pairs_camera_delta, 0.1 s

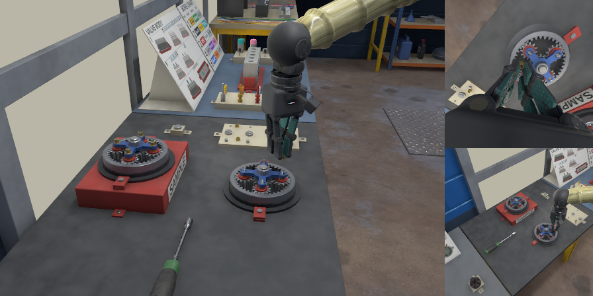R 128 -2 883, -1 88 48, -91 19 -37, 9. Base. Camera 509, 0 -88 -47

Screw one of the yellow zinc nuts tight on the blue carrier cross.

position x=-2 y=+16 z=-18 rotation rx=-0.5 ry=-0.7 rz=-0.6 grip=-9 | base forward=+0 left=+0 turn_left=+0.0
